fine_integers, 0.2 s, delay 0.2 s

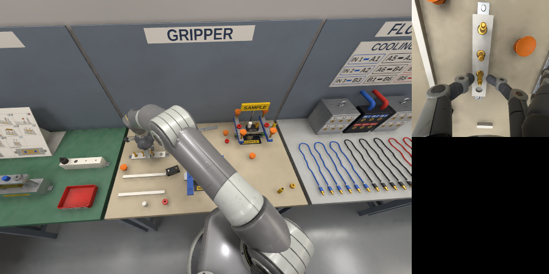R 457 570 895, 0 0 -100, 97 23 0, 25, tips 0 -25 176, 30 125 157, 0 23 179, -30 125 157. Base. Camera 13 169 1725, 59 10 -80, 17 -99 0
45684,56965,89538,19481,24646,1,2514,0,-2517,17598,3034,12479,15667,0,2327,17857,-3034,12464,15677,0,0,0

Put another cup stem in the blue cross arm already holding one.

45686,56975,89544,19487,24647,36,1437,0,-2017,17598,3034,12393,15719,0,1727,17857,-3034,12413,15736,-3,0,1
